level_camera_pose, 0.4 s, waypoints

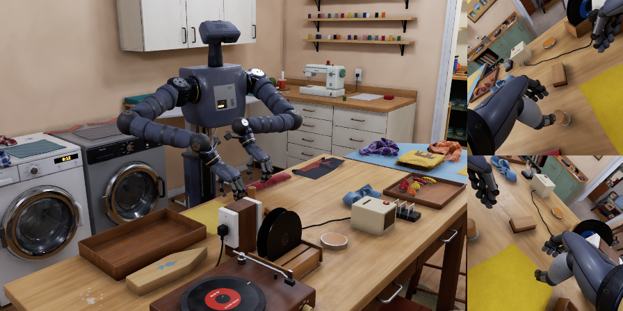R -17 619 1491, 3 100 8, 92 0 -39, 44, tips 15 17 124, 21 76 125, 4 76 125, -12 77 122, -27 79 110. L 82 619 1658, -5 100 -7, -78 0 63, 44, tips 15 -18 125, 21 -76 125, 4 -77 125, -13 -76 122, -27 -79 110. Base. Camera 734, -1 30 95, 100 2 0
R496655623503600508592500461044t500500500i500500500m500500500r500500500l500500500 L521655664495600493422500563044t500500500i500500500m500500500r500500500l500500500 B500500500

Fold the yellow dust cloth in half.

L521655665495600493422500563044 B500500399
